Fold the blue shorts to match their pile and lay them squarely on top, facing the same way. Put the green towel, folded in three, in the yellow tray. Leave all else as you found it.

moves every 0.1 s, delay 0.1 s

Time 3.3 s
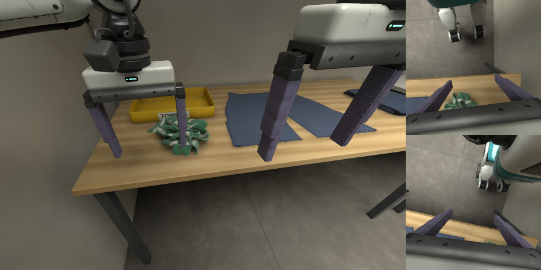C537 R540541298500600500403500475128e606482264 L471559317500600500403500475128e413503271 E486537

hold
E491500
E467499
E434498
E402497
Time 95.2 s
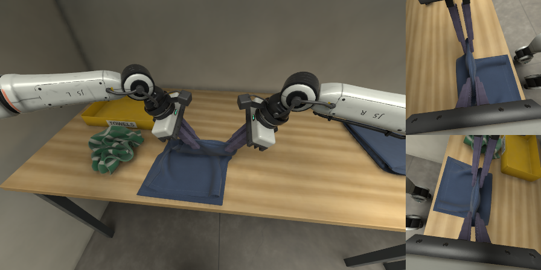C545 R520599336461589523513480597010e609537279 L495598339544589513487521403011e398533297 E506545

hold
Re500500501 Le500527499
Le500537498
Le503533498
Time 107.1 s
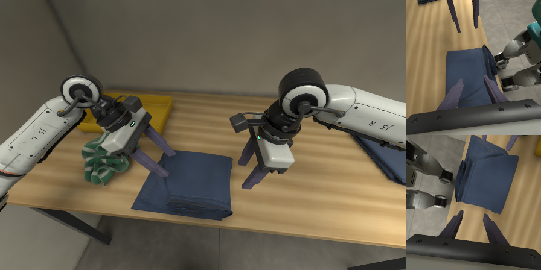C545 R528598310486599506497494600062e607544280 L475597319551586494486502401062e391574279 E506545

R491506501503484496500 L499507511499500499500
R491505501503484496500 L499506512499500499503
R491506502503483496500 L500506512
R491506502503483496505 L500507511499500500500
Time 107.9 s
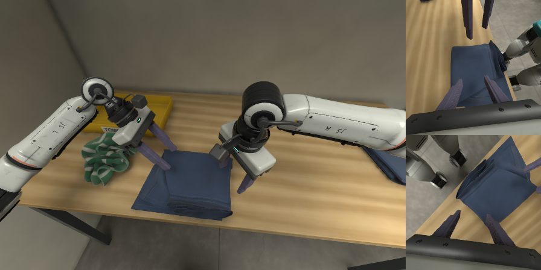C545 R520603311496599510448490585078e596544288 L475603329553584491485498401065e395575282 E506545

R491506502503484496500 L499506512499500499500
R491505502503484496505 L499507511
R491505502503484496500 L499507511499500500500
R490506501503484496503 L500507511499500499504
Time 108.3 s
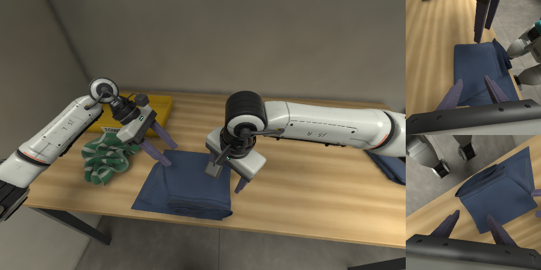C545 R516606312500599514428490568083e590544290 L474606334554584489485497401066e397575284 E506545

R491506502503484495500 L500507511499500499500
R490505502503484495500 L499506512
R491506502503484496500 L499506512499500499500
R491506501502484496505 L499507511
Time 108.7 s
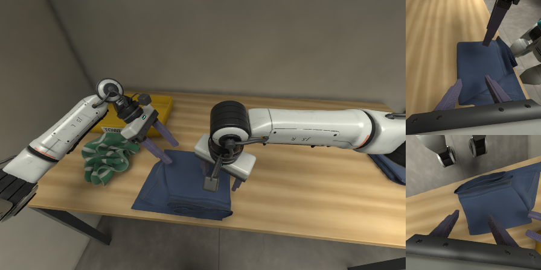C545 R512609313503598519412494548086e585543293 L474609339555583487484495401070e400575286 E506545

R490506501502484496500 L499507511499500500500
R490505502503484496500 L499506511499500500500
R493504501503487497500 L500505509499500499500
R495503501502491498500 L500504507
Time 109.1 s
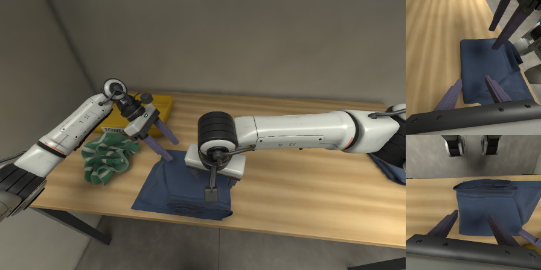C545 R508611313504597524403498524091e580542294 L473612344555582485484493402070e403574289 E506545

R497502500501495499500
hold
hold
hold
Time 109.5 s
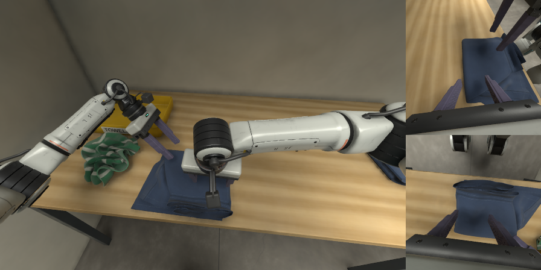C545 R506612314504597526401500516091e579542294 L474613346556581485484493402070e405574290 E506545

hold
hold
L500500499
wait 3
R500506500 L500506501
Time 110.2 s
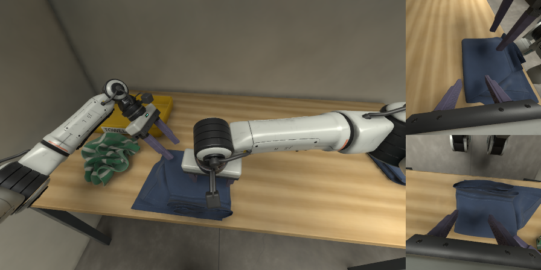C545 R506612314504597526401500516091e579542294 L473613346556581485484493402070e404574289 E506545

R500512499 L499511501
R500515499 L500513501
R499515498499500500500 L500513502
R499515498 L500513502
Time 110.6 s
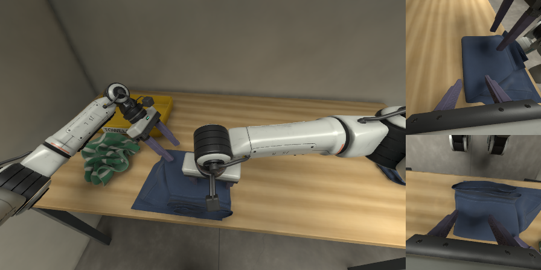C545 R506616313504597526401500516091e579544294 L473617346556581485484493402070e405575289 E506545

R500513499 L500512501
R500508499 L500507501
R500503500
hold
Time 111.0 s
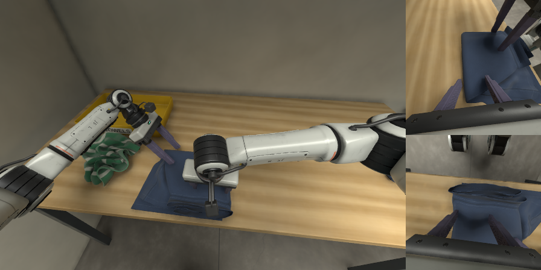C545 R506622313504597525401500516091e578547294 L473622347556581485484493402070e406577289 E506545

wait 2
L500501500
L500503500
L500504499
L501503499
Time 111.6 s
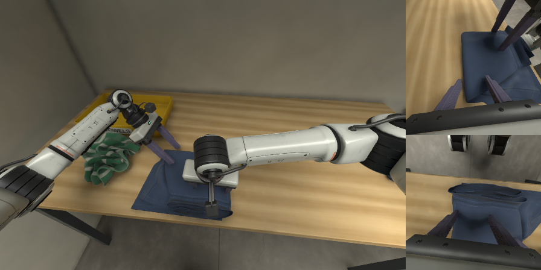C545 R506622313504597525401500516091e578547294 L473622347556581485484493402070e406577289 E506545

L500503500
L500503500
L500503500
L500503500
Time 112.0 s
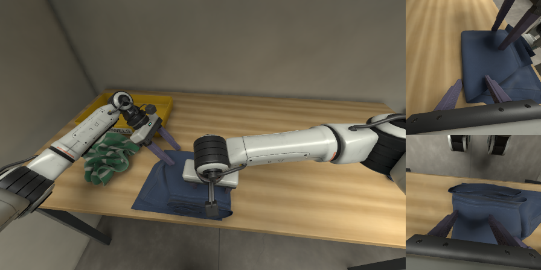C545 R506622313504597525401500516091e578547294 L473623347556581485484493402070e406577288 E506545

L500504500
L501504500
L501504500
L500504500
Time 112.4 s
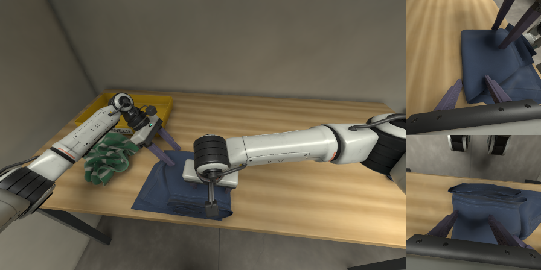C545 R506622313504597525401500516091e578547294 L473625347556581485484493402070e406577288 E506545

L500500500
hold
hold
hold
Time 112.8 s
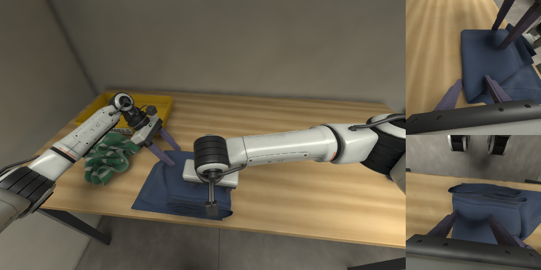C545 R506622313504597525401500516091e578547294 L473625347556581485484493402070e406577288 E506545

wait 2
R500501498
R499502495
R499504491
R498504488 L500502500501499500500
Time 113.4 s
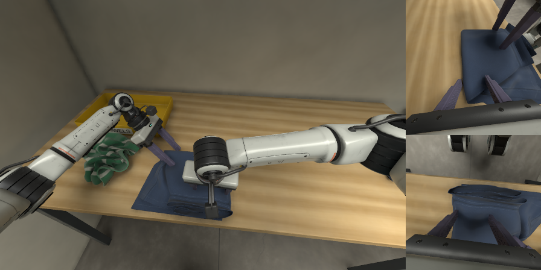C545 R506622312504597525401500516091e578547294 L473625347556581485484493402070e406577288 E506545

R498503487
R498502488
R498502488
R498501487
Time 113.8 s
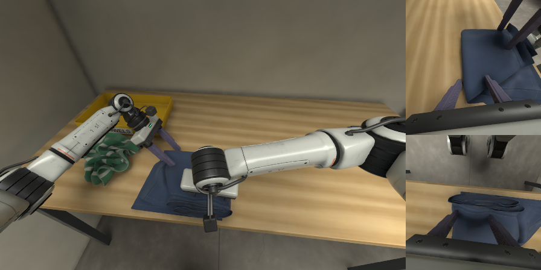C545 R505623307504597525401500516091e577549294 L473625347556581486485493401070e406578288 E506545

R498501486500500500500
R498501486
R498501487
R498500487
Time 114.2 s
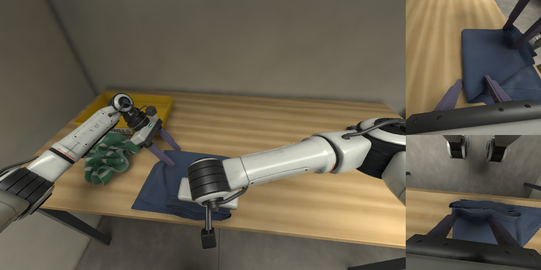C545 R504624301504597526401500516091e576550294 L473625347556581486485493401070e406578288 E506545

R498501487
R498501487
R498501490
R499501493
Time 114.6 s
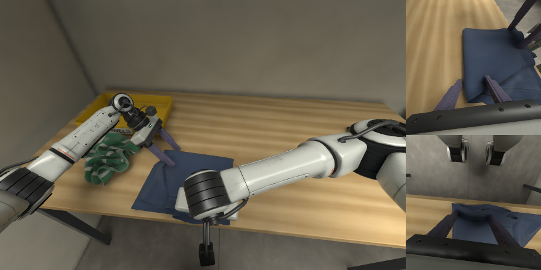C545 R503624295504597526401500516091e574551294 L473625347556581486485493401070e406578288 E506545

R500501496
R500500499
hold
hold
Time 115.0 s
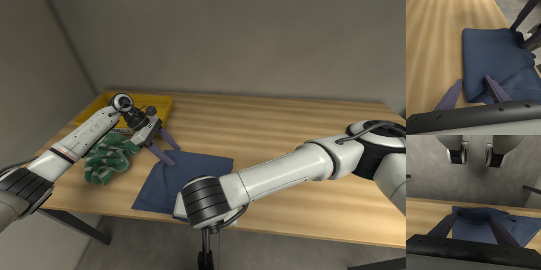C545 R503624293504597525401500516091e573551295 L473625347556581486485493401070e406578288 E506545

hold
R499500492
R498498485500501500497
R500487488498505500500
R503476496496509500495
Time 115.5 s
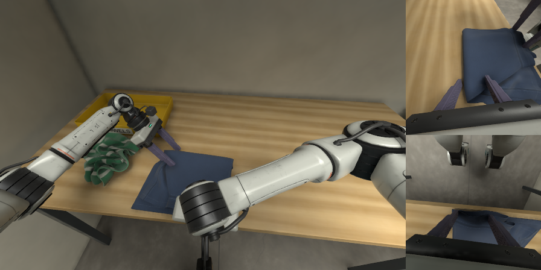C545 R503624290504597525401500517091e572551295 L473625347556581486485493401070e406578288 E506545

R505475501497513500500
R507479504499515500500e502486502
R509484508500516500500e503487501
R511487512500517499500e505485501
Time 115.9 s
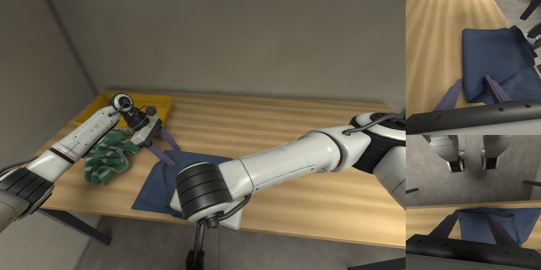C545 R505614289508598521406500534086e572547295 L473625347556581486485493401070e406578288 E506545

R513489515500517499500e506486500
R514490518501517499496e510483500
R514492521501517499500
R514492523501517499500
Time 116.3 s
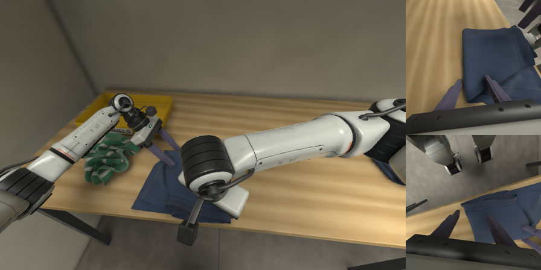C545 R510608296514597518418501558082e575540296 L473625347556581486485493401070e406578288 E506545

R514493524501517499500
R513495524501516499497e506490499
R511497524502516499500e504491500
R510498523502517499500e501496500
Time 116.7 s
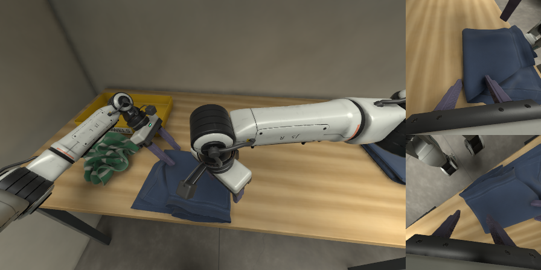C545 R516605306520597515436501577079e578536295 L473624347556581486485493401070e406577288 E506545

R508499522501517498500e495498501
R505500521500516498500e490493502
R505502521500516497500
R505503521500516496496
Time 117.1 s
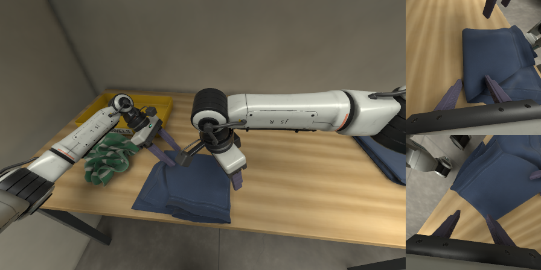C545 R520605315525596511455501589079e576535295 L473625347556581486485493401070e406578288 E506545

R505506521499516495500e482498503
R504508521499516495495e478494503
R504508522500516496500e480496502
R504509522500516496500e479506502
